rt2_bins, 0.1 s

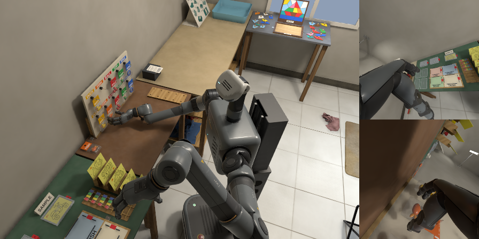R 644 -502 856, 87 -48 -13, 49 87 1, 73, tips 16 1 124, 28 91 125, 6 91 125, -17 91 122. L 467 386 1355, 0 0 -100, -100 0 0, 96, tips 17 13 122, 29 -106 123, 6 -107 125, -18 -107 121. Base. Camera 414 777 2098, -11 -69 -71, -99 15 1

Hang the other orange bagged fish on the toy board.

0 120 143 130 134 134 122 22 128 128 128 128 128 128 128 128 128 128 128 128 128 128 128 128 128 128 0 128 128 128 128 128 128 128 128 128 128 128 128 128 128 128
